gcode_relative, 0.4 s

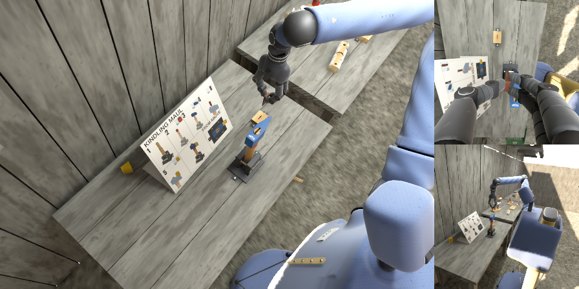R 601 -289 403, -3 -1 -100, -100 -8 3, 3, tips 0 -13 176, 15 14 178, -15 13 178. Base. Camera 282 364 1296, 29 -37 -88, -71 -70 6

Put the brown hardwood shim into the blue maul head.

G91 G1 X-38.8 Y69.0 Z3.3 A-0.1 B0.8 C-0.1 S0.0
